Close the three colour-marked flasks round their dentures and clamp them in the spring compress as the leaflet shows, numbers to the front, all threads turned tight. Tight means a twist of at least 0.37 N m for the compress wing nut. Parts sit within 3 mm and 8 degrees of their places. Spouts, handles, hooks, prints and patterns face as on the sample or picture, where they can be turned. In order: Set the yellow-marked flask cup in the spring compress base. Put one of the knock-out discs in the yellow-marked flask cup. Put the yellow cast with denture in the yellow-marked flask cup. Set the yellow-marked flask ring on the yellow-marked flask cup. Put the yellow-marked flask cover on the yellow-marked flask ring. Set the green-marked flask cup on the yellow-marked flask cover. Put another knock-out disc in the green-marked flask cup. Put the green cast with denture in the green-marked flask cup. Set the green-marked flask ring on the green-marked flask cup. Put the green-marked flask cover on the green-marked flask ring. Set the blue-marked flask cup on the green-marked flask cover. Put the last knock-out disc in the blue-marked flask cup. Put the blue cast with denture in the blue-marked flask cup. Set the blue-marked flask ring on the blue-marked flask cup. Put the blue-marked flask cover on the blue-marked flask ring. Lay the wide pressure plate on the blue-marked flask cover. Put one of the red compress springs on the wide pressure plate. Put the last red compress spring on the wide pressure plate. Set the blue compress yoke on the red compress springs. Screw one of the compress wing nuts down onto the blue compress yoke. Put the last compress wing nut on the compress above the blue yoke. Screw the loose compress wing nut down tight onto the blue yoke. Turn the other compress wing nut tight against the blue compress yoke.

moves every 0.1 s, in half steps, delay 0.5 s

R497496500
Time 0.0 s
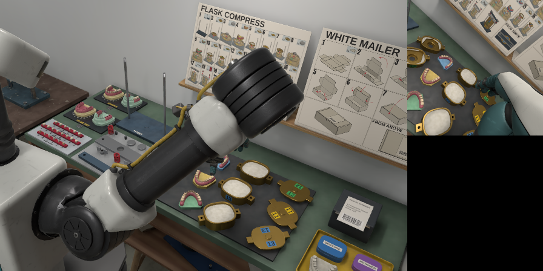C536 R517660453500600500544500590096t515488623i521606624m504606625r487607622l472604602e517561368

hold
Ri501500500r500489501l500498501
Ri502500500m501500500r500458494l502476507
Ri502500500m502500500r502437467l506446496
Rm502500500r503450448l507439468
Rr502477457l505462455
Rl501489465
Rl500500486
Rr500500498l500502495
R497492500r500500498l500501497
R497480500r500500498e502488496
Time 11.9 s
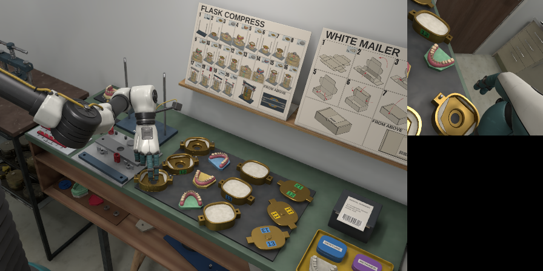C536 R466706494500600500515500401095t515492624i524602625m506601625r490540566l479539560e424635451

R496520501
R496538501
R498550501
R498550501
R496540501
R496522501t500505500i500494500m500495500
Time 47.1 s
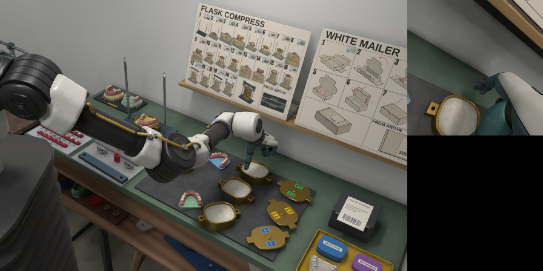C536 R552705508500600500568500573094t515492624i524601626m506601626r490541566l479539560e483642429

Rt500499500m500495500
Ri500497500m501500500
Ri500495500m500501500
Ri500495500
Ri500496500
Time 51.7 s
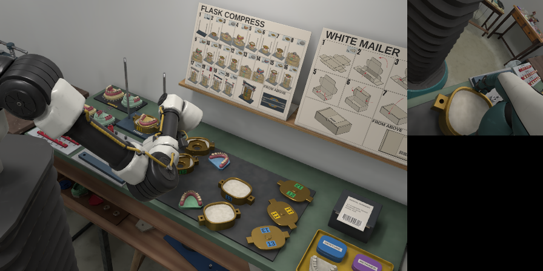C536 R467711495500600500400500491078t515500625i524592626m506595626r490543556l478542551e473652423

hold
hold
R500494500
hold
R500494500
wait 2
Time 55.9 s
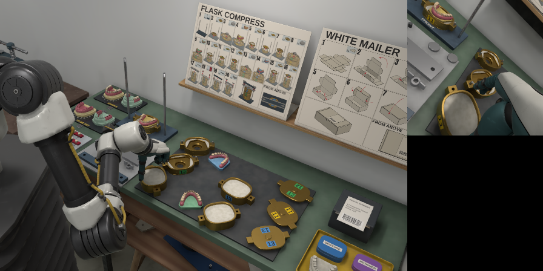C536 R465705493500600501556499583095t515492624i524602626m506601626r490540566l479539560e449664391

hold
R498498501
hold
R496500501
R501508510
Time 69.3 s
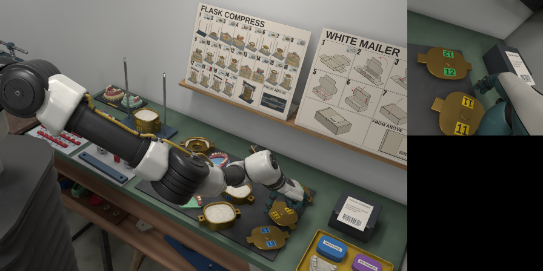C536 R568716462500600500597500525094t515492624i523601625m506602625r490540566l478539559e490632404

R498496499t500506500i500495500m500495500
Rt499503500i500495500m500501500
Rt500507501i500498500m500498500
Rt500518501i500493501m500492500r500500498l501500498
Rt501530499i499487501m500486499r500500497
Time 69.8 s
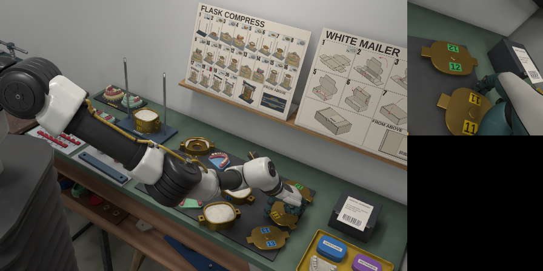C536 R568720463500600500597500525085t516497624i523596625m506598625r490540566l478539559e486638408

Rt502532498i499485501m500485499l501500497
Rt502532498i499483501m500484499r500500497
Rr500500497l500500498
Rm500483499r500500497l500500498
Rr500500497l500500498
R496496501
Rr500501497l500501498
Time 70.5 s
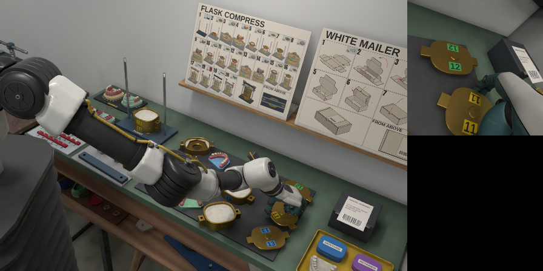C536 R568720463500600500597500525079t515501624i523594625m506596625r490540563l479539557e486639409

hold
hold
R496478501r499501499l500501498
R491460505
R472438519500496500500
R446428537500492500500r500502499
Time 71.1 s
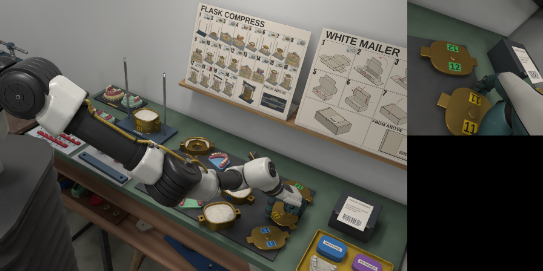C536 R568720463500600500597500525079t515501625i524594625m507596625r491540559l479540553e486639409

R416432554500488500500
R398448565500488500500
R390466572500486500500
R390478574500486500500
R389484576500484500500
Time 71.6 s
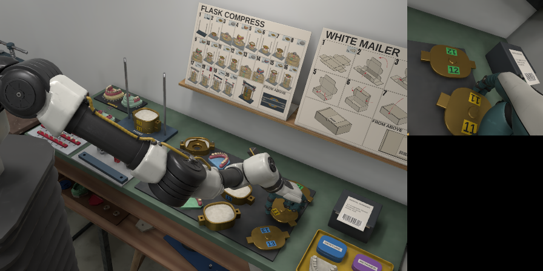C536 R567716464500600500597500525079t516501625i524594626m507596625r490541557l478541551e489633405

R389488576501484502500
R389488575501484502500
R390488574500486500500
R394488571500486500500
R403490566500488500500
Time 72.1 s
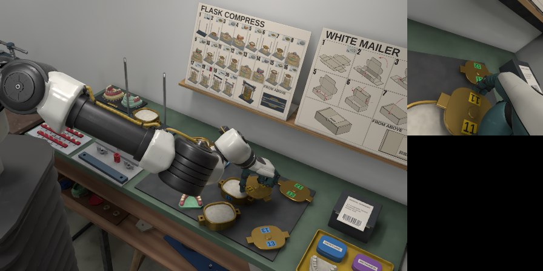C536 R545706478500600500594499535079t516501625i524594626m507596625r490543556l478541551e494623400

R422490554500490500500
R445492539500492500500
R470492519
R487494506
hold
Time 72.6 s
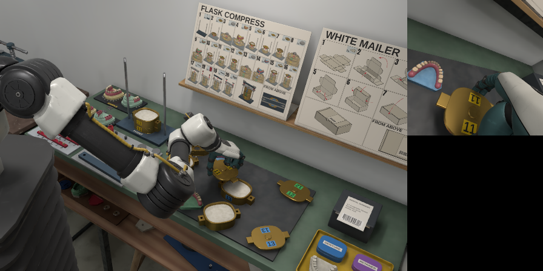C536 R520705495500600500589500546079t516501625i524594626m507596625r490543556l478541551e481644405

hold
hold
hold
R498494501
hold
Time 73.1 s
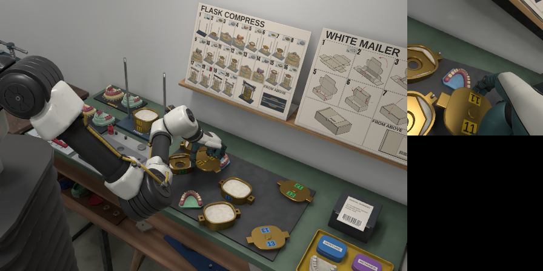C536 R509704504500600500586500551079t516501625i524594626m507596625r490543556l478541551e471655411

hold
R498494499
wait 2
B502503500
B507512500
B514524501
B521536501
B526546502
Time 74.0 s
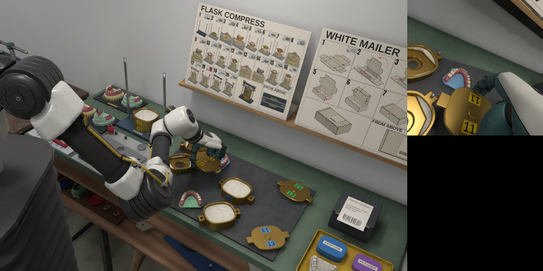C536 R509705503500600500586500551079t516501625i524594626m507596625r490543556l478541551e471655411

B530553502
B532555502
B532554502
B529550501
B524542501
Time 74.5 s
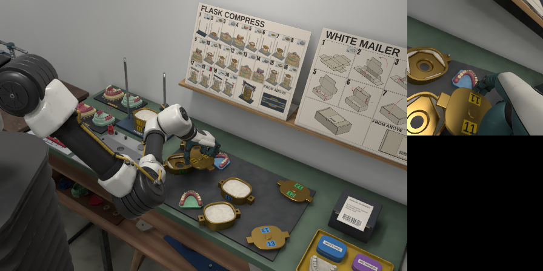C536 R501705508499600500586500551079t516501625i524594626m507596625r490543556l478541551e463655416

B518531501
R503494495 B511519501
hold
hold
hold
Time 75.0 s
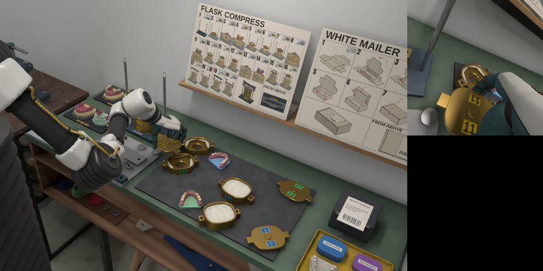C536 R473705527500600500586500551079t516501625i524594626m507596625r490543556l478541551e437655434

hold
hold
hold
hold
hold
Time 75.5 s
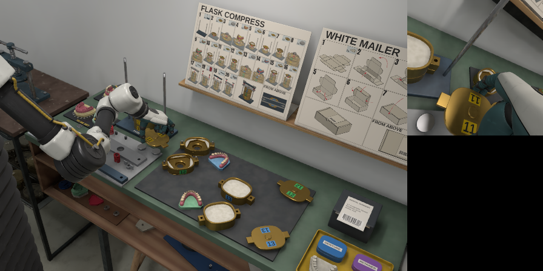C536 R465705533500600500586500551079t516501625i524594626m507596625r490543556l478541551e429654439

hold
hold
hold
R485476515500496500500
R471462535500492500500
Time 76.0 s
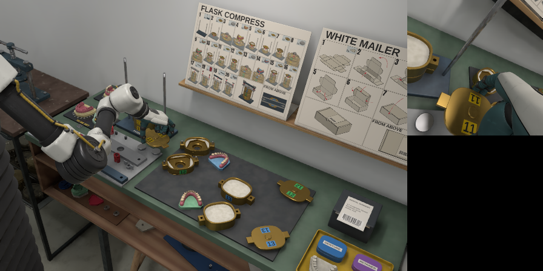C536 R464705533500600500586500551079t516501625i524594626m507596625r490543556l478541551e428655439

R449458569500486500500
R431472594500482500500
R423484616500478500500
R429490622499476498500
R456492616499476498500
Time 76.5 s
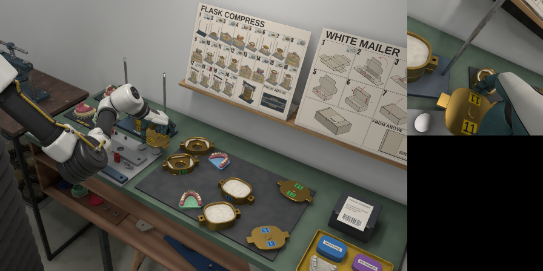C536 R465704533500600500586500552079t516501625i524594626m507596625r490543556l478541551e428655440

R483494602502478499500
R511500576502484499500
R521508550502490499500
R517506524
R507498509502498499500
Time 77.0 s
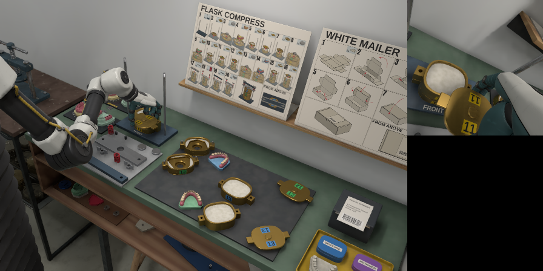C536 R451699554500600500577500564079t516501625i524594626m507596625r490543556l478541551e412663461

hold
hold
R499492496
hold
hold
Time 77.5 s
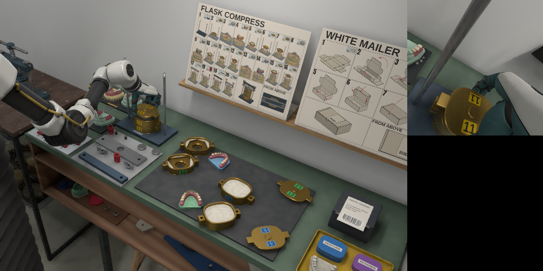C536 R451702572500600499569501573079t516501625i524594626m507596625r490543556l478541551e407659478

R501492496
hold
hold
R498492499
hold
hold
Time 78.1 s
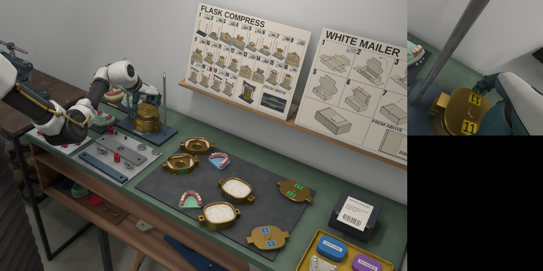C536 R451702572500600500568500573079t516501625i524594626m507596625r490543556l478541551e407659478

R498494499
R497500497
R497504497500498500500
R497506497
R498504499
R498506499
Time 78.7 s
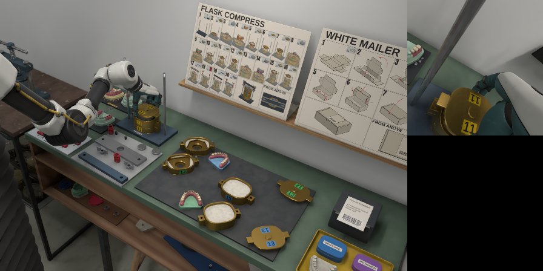C536 R452702572500600500569500573079t516501625i524594626m507596625r490543556l478541551e407659478

R498506499
hold
hold
hold
R498494499t500527499i499486501m500486500
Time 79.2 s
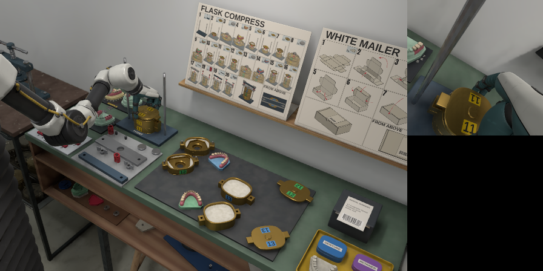C536 R451704572500600500568500573079t516501625i524594626m507596625r490543556l478541551e407659478

R498496499t500511500i499494500m500494500
R498494499t500499500i500501500m500501500
Rt500497500i500503500m500503500
Rt500496500i500505500m500505500
Rt500493500i500506500m500506500r500498504l500500502
Rt500495500i500504500m500503500r500499503l500499503
Rt499498500r500498507l501498506
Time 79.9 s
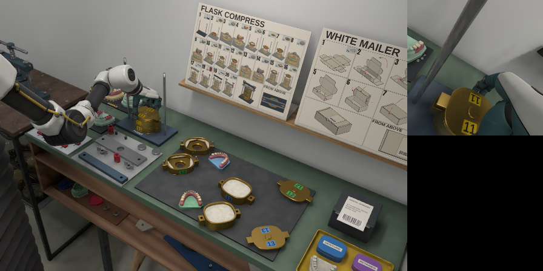C536 R451705572500600500568500573080t516500624i523594625m507596625r490543556l478541551e407659478

Rm500499500l500499504
R497486497r500500504
R496464495500498500500r500500502l500500502
R493452481500492500500r500500502
R487458460500480500500
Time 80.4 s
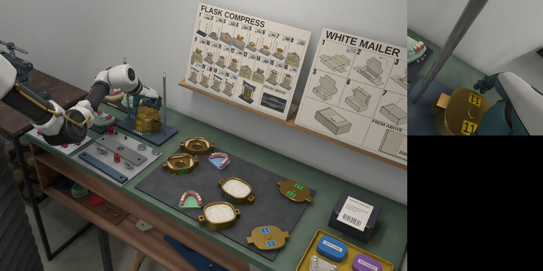C536 R451705572500600500568500573095t516492624i524602625m507602625r490542559l478541553e407659478

R483474434500468500500t500499500l501500501
R489482412500456500500r500499501l501500501
R503486401500448500500
R523490400500444500500l500500501
R543498409501444502500
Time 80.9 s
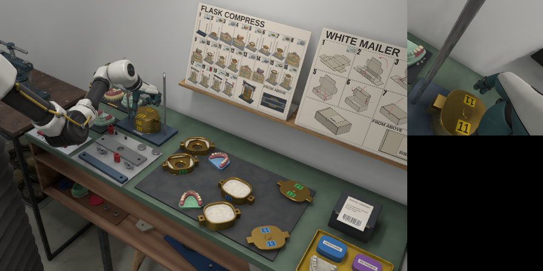C536 R451699570500600500566500575094t515493624i524601625m507602625r490541565l478540558e408659477

R558508417499446502500
R567516427499448502500
R571522436501450502500
R573524442501454502500
R574522446500458500500
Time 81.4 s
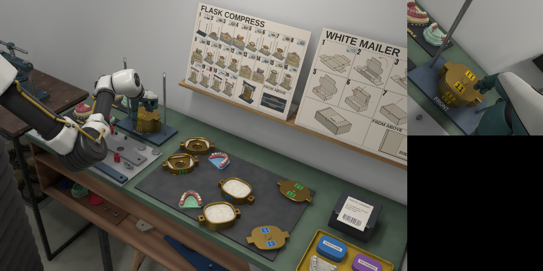C536 R452696550501600500533499594095t515492624i524601625m507602625r490540566l479539559e426656450

R574520446500460500500
R572516440500458500500
R573510434501458502500
R560502433501464502500
R544496442500472500500
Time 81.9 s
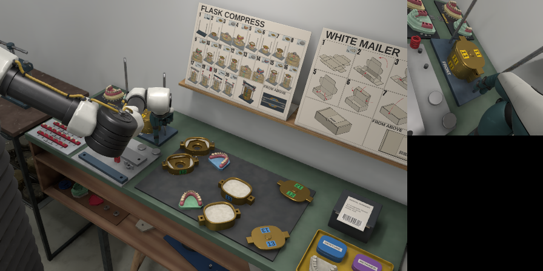C536 R468702534500600500493500600095t515492624i524601625m507602625r490540566l479539559e449629436

R522494460500482500500
hold
hold
hold
hold
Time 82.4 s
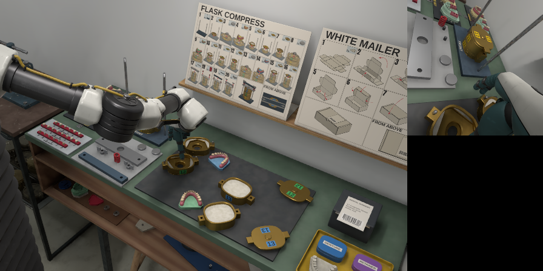C536 R485705519500600500463500593095t515492624i524601625m507602625r490540566l479539559e453622440

hold
hold
hold
R494494502
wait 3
R498512499
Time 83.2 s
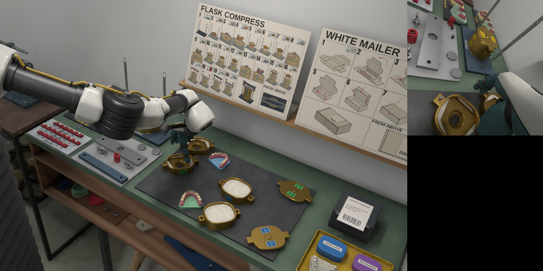C536 R487705516500600500458500591095t515492624i524601625m507602625r490540566l479539559e453620441

R499530498
R498548499
R498552499
R496546499
R496532499t500505500i500495500m500495500
R496516499
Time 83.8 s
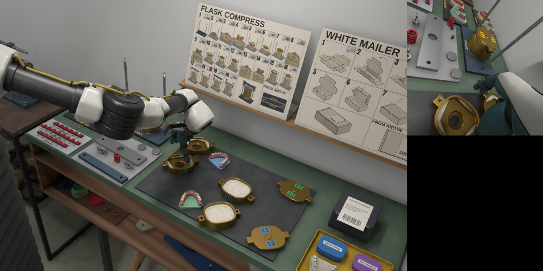C536 R487705516500600500458500591095t515492624i524601625m507602625r490540566l479539559e453621441

R496504499t500504500i500496500m500495500
Rt500499500i500496500m500495500
Rt500499500i500496500m500495500
Ri500501500m500495500
Rm500495500
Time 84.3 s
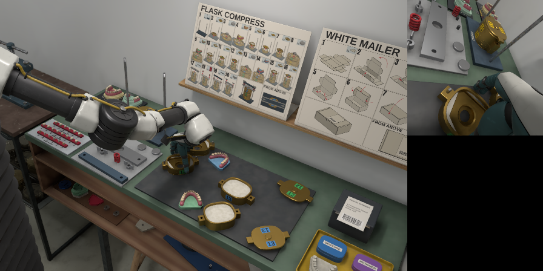C536 R487717516499600500458500591092t515493624i524600626m507600625r490540566l479539559e447632447

Rt500502500i500499500m500499500
Rt500520502i500489501m500492500r500501498l500500499
Rt501538500i499480501m499484498r500500497l500500497
R496496499t502550495i499476499m499477496r500500497
Rm499477496r500500497l501501497
Rt503548494i498475499m500476495r500500497l501501498
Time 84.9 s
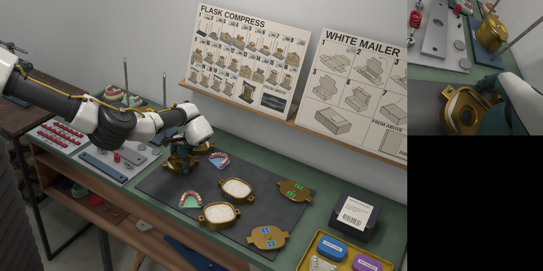C536 R487718516500600500458500591085t515494624i524596626m507592625r490540566l479539559e447633448

Rr500500497l501501498
Rr500500497l500500498
hold
Rr500501497l500500498
R498492499
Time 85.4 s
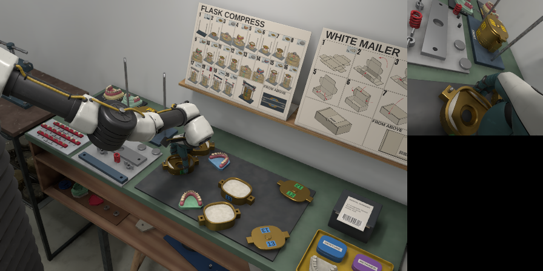C536 R487718516500600500458500591078t515499625i524593626m506591625r490540562l479540556e447633448

R496478499
R493462504500502500500r499501499l500501499
R482446516500506500500
R463442529500512500500
R437446549499520498500r500501499l500500499
R419452567500528500500
R409454576500532500500
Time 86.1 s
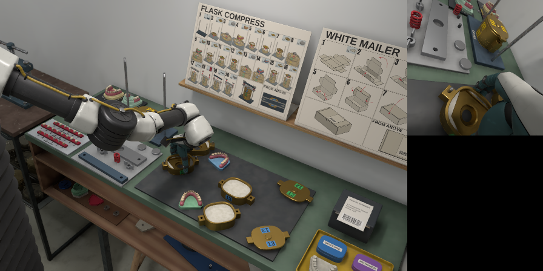C536 R487717516500600500458500591078t515499625i524593626m506591625r490541557l479541552e447633447

R407452576502536499500
R408450572502538499500
R410448571502540501500
R416450576500542500500
R424458584500544500500
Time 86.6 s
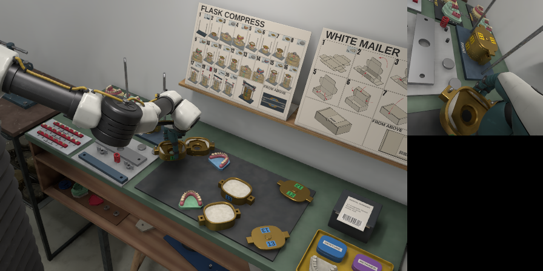C536 R478707524500600499469501595078t515499625i524593626m506591625r490542556l478541551e452624439

R439472594502548499500
R457486604502548499500
R481498607499546498500
R500506602499540498500
R512512580499530498500
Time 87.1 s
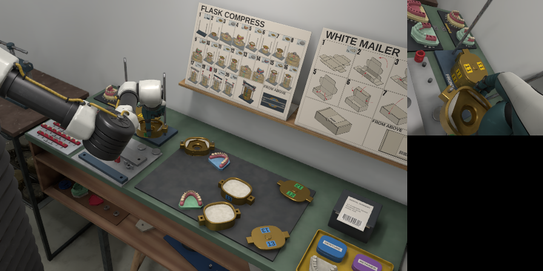C536 R457696541500600500498500600078t515499625i524593626m506591625r490542556l478541551e445636439

R517514553499520498500
R515510525
hold
hold
hold
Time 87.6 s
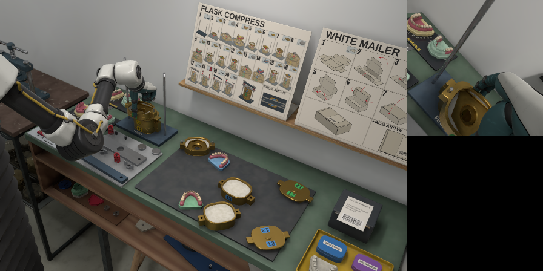C536 R448694565499600500535500594078t515499625i524593626m506591625r490542556l478541551e419658465

hold
hold
hold
R501494498
hold
